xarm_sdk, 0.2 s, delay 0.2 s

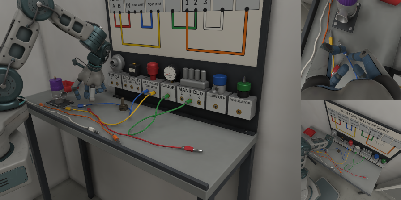R 495 260 46, -14 44 -89, 94 -23 -26, 34, tips 0 -32 158, 2 0 152, 0 20 124, -21 0 124. Base. Camera 60 -771 431, 57 74 -36, 78 -63 -5
arm.set_servo_cartesian([495.4, 259.7, 46.0, -163.6, -22.6, 70.0])
arm.set_gripper_position(178)
arm.move_thumb(0.0, -32.3, 158.0)
arm.move_index(1.5, 0.0, 151.6)
arm.move_middle(0.0, 20.4, 124.0)
arm.move_ring(-20.7, 0.0, 124.5)
base.move(0.0, 0.0, 0.0)

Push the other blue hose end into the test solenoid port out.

arm.set_servo_cartesian([495.6, 263.1, 43.6, -160.2, -23.8, 75.6])
arm.move_thumb(0.0, -32.2, 158.0)
arm.move_index(1.4, 0.0, 151.6)
arm.move_middle(0.0, 21.2, 124.7)
arm.move_ring(-20.5, 0.0, 123.9)
base.move(0.2, 0.0, 0.0)
